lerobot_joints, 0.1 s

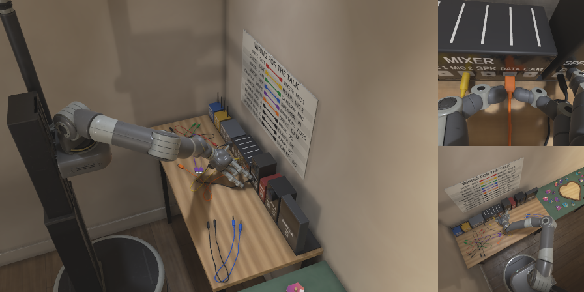R joints 47 87 51 105 34 -57 29, 735 -37 44, 73 -7 -68, -5 -100 4, 9, tips 0 -19 158, 30 96 176, 0 14 161, -30 96 175. Torso joints 922. Base. Camera 155 -1349 1382, 26 72 -64, 94 -35 -1
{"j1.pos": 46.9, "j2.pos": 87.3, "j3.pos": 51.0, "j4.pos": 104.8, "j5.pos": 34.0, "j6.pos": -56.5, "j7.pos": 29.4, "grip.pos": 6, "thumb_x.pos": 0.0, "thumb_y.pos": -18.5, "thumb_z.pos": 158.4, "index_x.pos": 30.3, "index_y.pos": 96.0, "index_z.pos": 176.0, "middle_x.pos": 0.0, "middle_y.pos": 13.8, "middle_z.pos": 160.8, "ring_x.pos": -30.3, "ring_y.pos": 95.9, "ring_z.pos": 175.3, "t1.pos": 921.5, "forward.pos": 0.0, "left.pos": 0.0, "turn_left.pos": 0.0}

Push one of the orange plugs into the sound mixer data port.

{"j1.pos": 45.4, "j2.pos": 87.4, "j3.pos": 50.9, "j4.pos": 102.4, "j5.pos": 34.8, "j6.pos": -55.7, "j7.pos": 28.6, "grip.pos": 0, "thumb_x.pos": 0.0, "thumb_y.pos": -0.7, "thumb_z.pos": 147.5, "index_x.pos": 30.3, "index_y.pos": 95.5, "index_z.pos": 176.3, "middle_x.pos": 0.0, "middle_y.pos": -13.4, "middle_z.pos": 141.8, "ring_x.pos": -30.3, "ring_y.pos": 95.2, "ring_z.pos": 175.6, "t1.pos": 921.5, "forward.pos": 0.1, "left.pos": 0.0, "turn_left.pos": 0.0}
